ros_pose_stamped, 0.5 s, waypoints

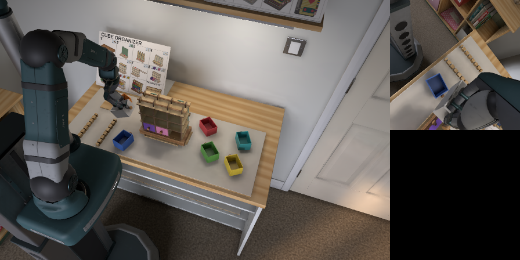R 1 454 258, 58 12 -80, -81 0 -59, 0, tips 15 40 124, 20 54 125, 4 53 125. Base. Camera 534 -250 1108, -19 62 -76, 94 33 3
pose: {position: {x: 0.0010, y: 0.4540, z: 0.2577}, orientation: {x: -0.686, y: 0.656, z: -0.177, w: 0.260}}
gripper: {position: 0.0000}
thumb: {thumb_x: 0.0145, thumb_y: 0.0400, thumb_z: 0.1244}
index: {index_x: 0.0204, index_y: 0.0540, index_z: 0.1250}
middle: {middle_x: 0.0037, middle_y: 0.0533, middle_z: 0.1254}
base: {forward: 0.0000, left: 0.0000, turn_left: 0.000}

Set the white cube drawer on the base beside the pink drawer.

pose: {position: {x: 0.0051, y: 0.4232, z: 0.2021}, orientation: {x: -0.385, y: 0.893, z: -0.158, w: 0.169}}
thumb: {thumb_x: 0.0147, thumb_y: 0.0560, thumb_z: 0.1184}
index: {index_x: 0.0200, index_y: 0.0452, index_z: 0.1216}
middle: {middle_x: 0.0045, middle_y: 0.0445, middle_z: 0.1207}
base: {forward: 0.0002, left: 0.0000, turn_left: 0.000}
